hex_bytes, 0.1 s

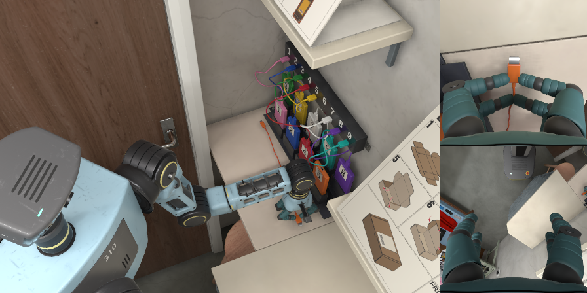R -129 675 121, 0 100 0, 49 0 87, 112, tips 19 -66 131, 19 66 131, -19 66 131, -19 -66 131. L 156 1220 639, 1 100 -2, -97 1 -23, 9, tips 19 13 107, 19 -13 107, -19 -6 108, -19 6 108. Base. Camera 1240, -5 80 60, 100 6 0

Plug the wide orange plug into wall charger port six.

800800800800800800000800800800800800800800800800800800800800800800800800800FFF800800800800800800800800800800800800800800800
